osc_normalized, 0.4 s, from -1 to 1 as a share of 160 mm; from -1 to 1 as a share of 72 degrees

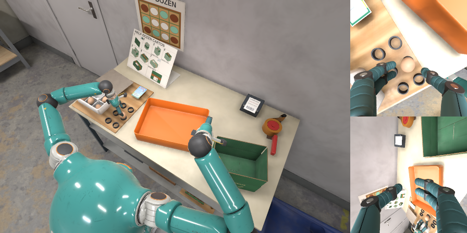R 426 -293 408, 72 8 -69, -69 -8 -72, 26, tips 0 -22 146, 12 21 147, -12 21 147. L 498 284 101, 9 -7 -99, -67 -75 -1, 52, tips 0 35 145, 12 -34 147, -12 -34 147. Base. Camera -12 -364 1117, 50 25 -83, 44 -90 -1

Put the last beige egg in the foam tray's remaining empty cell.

[0.000, 0.000, 0.000, 0.000, 0.000, 0.000, 0.60, 0.000, 0.000, 0.000, 0.000, 0.000, 0.000, 0.000, 0.000, 0.000, 0.008, -0.005, -0.126, 0.000, 0.000, 0.000, 0.18, 0.000, 0.000, 0.000, 0.000, 0.000, 0.000, 0.000, 0.000, 0.000, 0.000, 0.000, 0.000]
